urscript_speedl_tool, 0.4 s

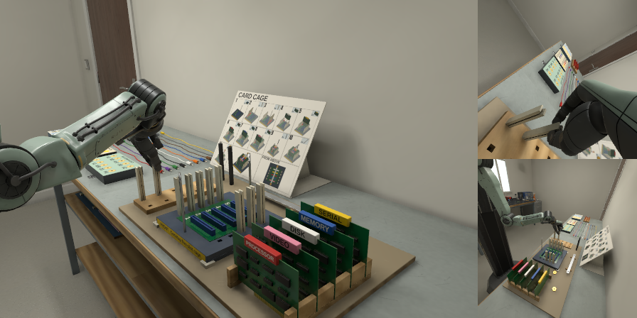R -251 323 956, 21 93 29, -60 -11 79, 1, tips 19 41 148, 21 70 150, 8 51 86, -13 48 76. Base. Camera 447, -1 32 95, 100 4 0

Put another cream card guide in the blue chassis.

speedl(in_tool([-0.066, 0.011, -0.173, 0.00, 0.00, 0.00]), a=5)
rq_move(255)
set_thumb([0.000, 0.000, 0.000])
set_index([0.000, 0.000, 0.000])
set_middle([0.000, 0.002, -0.015])
set_ring([0.000, 0.001, -0.011])
set_base([0.000, 0.000, 0.000])
